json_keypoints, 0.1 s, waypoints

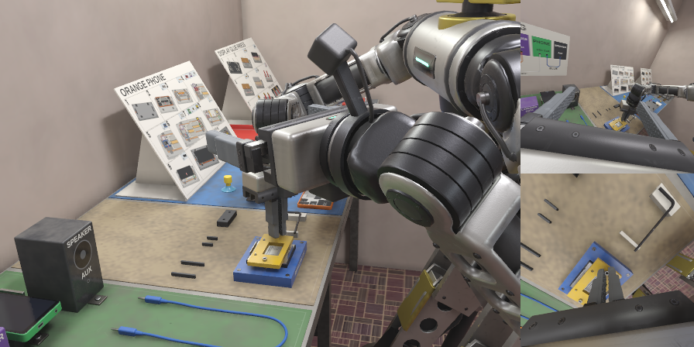R 342 -48 49, 0 0 -100, -78 -63 -1, 6. L 334 289 332, 55 -83 -7, -83 -56 5, 110. Base. Camera 316 776 466, 6 -94 -35, -100 -4 -5
{"right": {"points": [341.5, -49.0, 169.2, 352.2, -40.2, 49.3, 331.7, -56.7, 49.1]}, "left": {"points": [267.7, 388.6, 340.4, 280.0, 252.8, 335.2, 387.9, 325.0, 328.7]}, "base": [0.0, 0.0, 0.000]}

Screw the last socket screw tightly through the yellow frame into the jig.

{"right": {"points": [341.6, -48.6, 169.0, 356.8, -43.8, 49.0, 326.2, -52.4, 49.0]}, "left": {"points": [267.1, 388.9, 340.8, 279.5, 253.0, 335.7, 387.4, 325.3, 329.2]}, "base": [0.3, 0.6, 0.001]}
